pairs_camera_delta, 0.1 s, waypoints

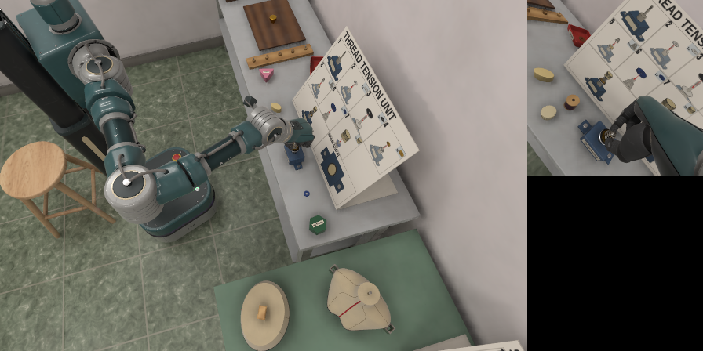R 92 -94 955, 5 44 90, 83 -51 21, 3, tips 15 34 124, 16 60 125, 7 45 63, -10 42 56, -22 42 51. Base. Camera 1690, -5 -45 -89

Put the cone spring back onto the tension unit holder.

position x=-1 y=+2 z=+3 rotation rx=+0.3 ry=+0.2 rz=+0.3 grip=-3 thumb thumb_x=+1 thumb_y=+9 thumb_z=-2 index index_x=+2 index_y=-8 index_z=-2 middle middle_x=+0 middle_y=+0 middle_z=+1 ring ring_x=+0 ring_y=+0 ring_z=+0 little little_x=+1 little_y=-1 little_z=+1 | base forward=+0 left=+0 turn_left=+0.0
